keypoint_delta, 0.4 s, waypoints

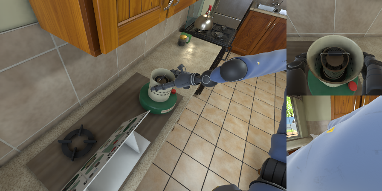R 163 541 599, -62 58 52, 65 0 76, 152, tips 0 -91 177, 15 90 178, -15 89 179. Camera 739, 6 75 66, 100 -8 0

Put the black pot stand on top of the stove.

R509480493t500501499i500498500m500499499
